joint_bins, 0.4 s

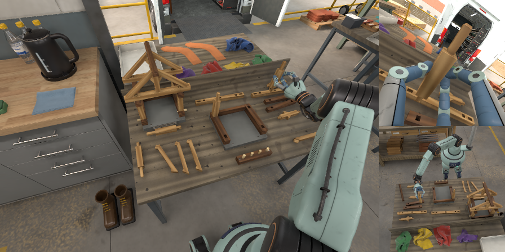R joints 50 65 71 123 71 -54, 608 -468 977, 100 5 0, 5 -100 -1, 17, tips 0 -26 147, 6 11 142, -6 11 142. Torso joints 283. Base. Head -17 53. Camera 43 188 1526, 58 -18 -80, -30 -96 0

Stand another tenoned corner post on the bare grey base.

128 128 128 128 128 128 4 128 128 128 128 128 128 128 128 128 128 115 174 128 128 128
